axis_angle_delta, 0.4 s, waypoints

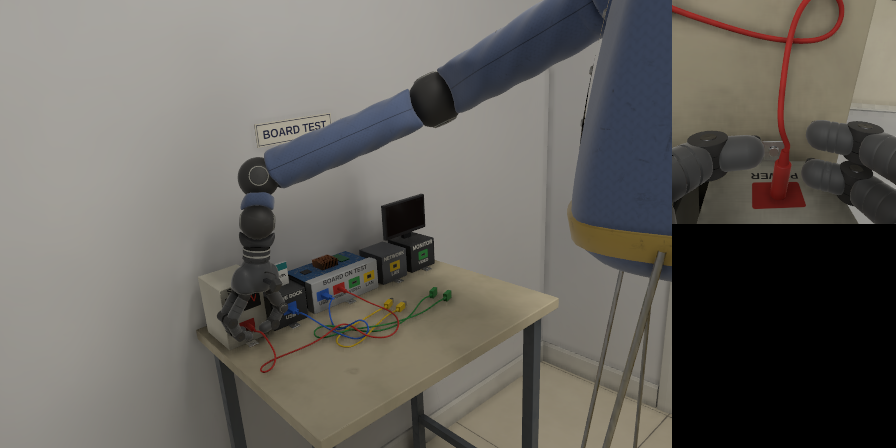R 861 -14 36, 9 15 -99, 21 96 16, 27, tips 0 -25 159, 15 24 160, -15 24 160. Base. Camera 53 648 585, 60 -74 -29, -79 -60 -10

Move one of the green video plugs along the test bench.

position: -0.3 0.0 0.9; gripper: 3.3; thumb: 0.0 -0.3 0.0; index: 0.0 0.3 0.0; middle: 0.0 0.3 0.0
base: 0.0 0.0 0.0
